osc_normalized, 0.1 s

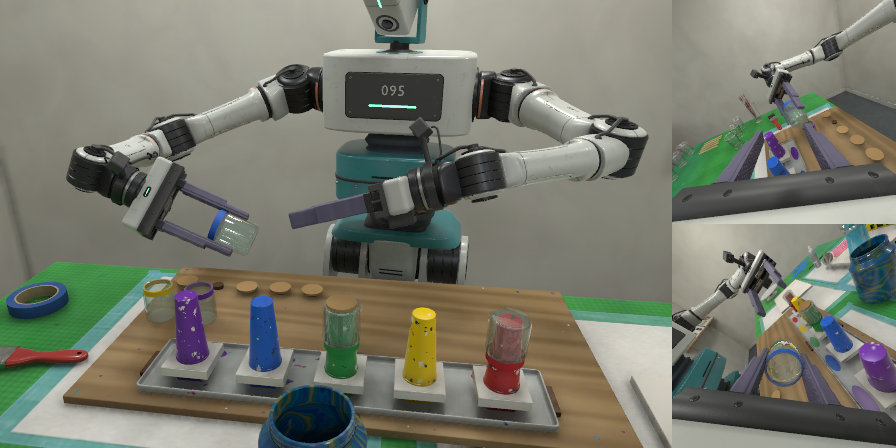R 496 -214 227, -14 91 -40, 66 -22 -72, 56. L 529 -69 283, 0 -95 -32, -97 8 -23, 75. Base. Camera 1232 147 562, -90 -22 -37, -24 97 0

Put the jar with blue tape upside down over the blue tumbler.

[-0.031, 0.094, 0.085, 0.183, 0.036, -0.031, 0.21, -0.058, 0.043, 0.067, -0.115, -0.050, -0.070, -0.17, 0.000, 0.000, 0.000]
